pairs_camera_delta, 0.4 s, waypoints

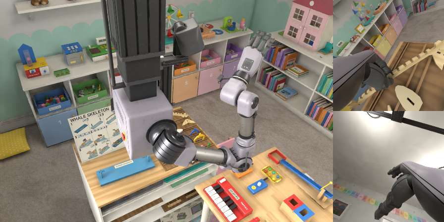R 354 -246 1060, 63 -51 59, 1 -75 -66, 96, tips 15 -12 123, 26 105 124, 5 106 125, -16 106 122, -40 102 103. L -16 16 2004, -2 81 58, -5 58 -81, 1, tips 15 -38 124, 21 -54 126, 5 -54 125, -12 -42 56, -28 -39 51. Base. Camera 1388, 2 -77 -64

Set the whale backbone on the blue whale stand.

R: thumb thumb_x=+0 thumb_y=+0 thumb_z=+0 index index_x=+0 index_y=+0 index_z=+0 ring ring_x=+0 ring_y=+0 ring_z=+0 | L: position x=+10 y=+12 z=-29 rotation rx=-2.5 ry=+13.6 rz=+9.9 grip=-1 thumb thumb_x=+2 thumb_y=-15 thumb_z=-6 index index_x=-1 index_y=+10 index_z=-4 middle middle_x=+0 middle_y=+7 middle_z=-4 ring ring_x=+0 ring_y=-1 ring_z=+0 little little_x=+0 little_y=+0 little_z=+0 | base forward=+0 left=+0 turn_left=+0.0
